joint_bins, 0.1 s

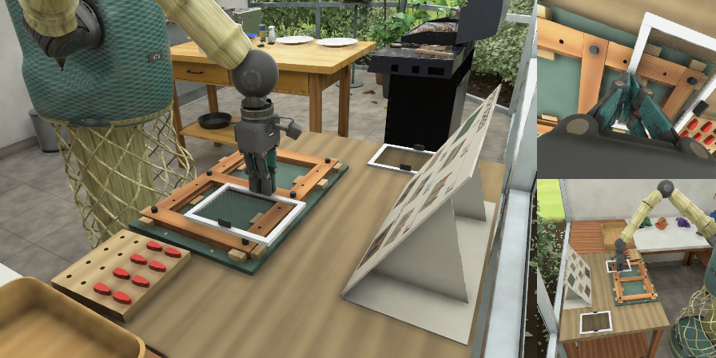R joints 132 24 12 98 -41 -42 24, 772 -324 86, 0 0 -100, -2 -100 0, 3. Torso joints 680. Base. Camera 1162 -936 493, -46 75 -48, 87 49 -5

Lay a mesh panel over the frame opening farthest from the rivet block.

129 121 130 134 129 132 136 1 127 128 128 128
